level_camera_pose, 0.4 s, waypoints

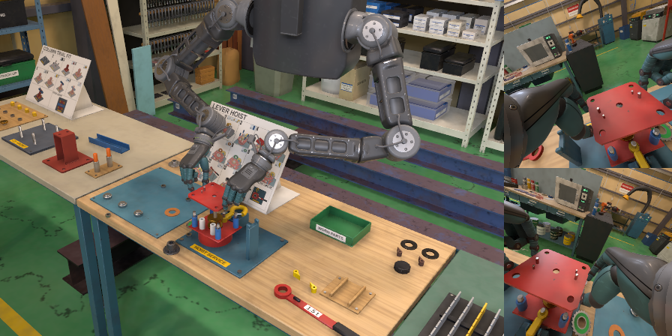R -149 792 1373, 14 95 -27, -67 -11 -74, 17, tips 15 24 124, 15 69 125, 7 43 74, -10 40 66. L -44 789 1283, -27 96 8, 60 10 79, 16, tips 9 -26 124, 14 -72 126, 6 -43 73, -10 -40 65. Base. Camera 947, 1 46 89, 100 -2 0
R463698593514595473433489426017t500500500i500500500m500500500r500500500 L489697571473596508560510579016t500500500i500500500m500500500r500500500 B500500500

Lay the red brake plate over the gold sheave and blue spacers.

R464698592515595472434489426016t505500501i502498500 L487697573472596510561510578016t506501501i501504500
